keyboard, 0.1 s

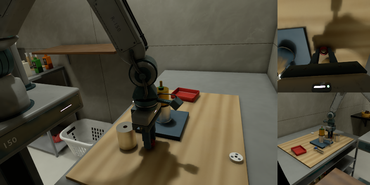R -1 356 438, 0 100 0, -41 0 -91, 29. Base. Camera 392, -4 40 91, 100 10 0

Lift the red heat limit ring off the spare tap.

> f3 x7
